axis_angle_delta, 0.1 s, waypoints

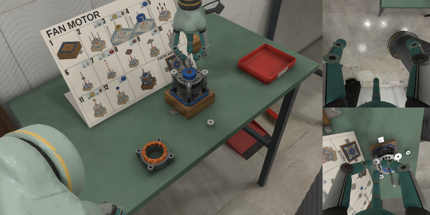R 585 -315 153, 1 0 -100, -26 97 0, 24, tips 0 -20 146, 17 10 146, -17 10 147. L 539 290 231, 0 0 -100, 0 -100 0, 142, tips 0 82 147, 71 -41 147, -71 -41 147. Base. Camera 377 362 676, 29 -63 -72, -93 -35 -7

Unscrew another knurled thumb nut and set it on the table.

right position: 0.1 0.0 -1.6; rotation: -0.01 0.04 -1.00 19.9; gripper: 2.4; thumb: 0.0 0.0 0.0; index: 0.0 0.0 0.1; middle: 0.0 0.0 0.0
left position: 0.1 0.1 -0.1
base: 0.0 0.0 0.0
